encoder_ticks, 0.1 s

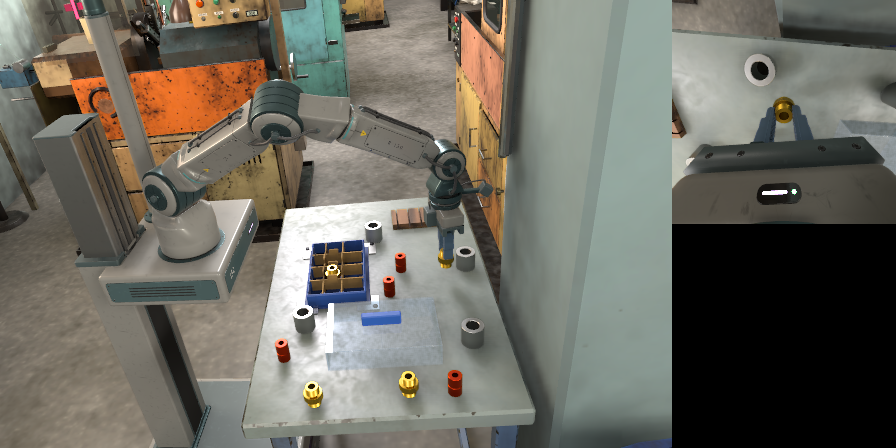R joints 26 54 37 78 -34 59 4, 673 -48 79, 0 0 -100, 22 -98 0, 23. Torso joints 566. Base. Camera 598 -1079 796, -14 84 -52, 99 9 -11
2339,2662,2463,2934,1659,2719,2096,23,566,0,0,2048

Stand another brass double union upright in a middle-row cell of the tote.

2372,2573,2471,3072,1681,2672,2137,17,566,0,0,2048
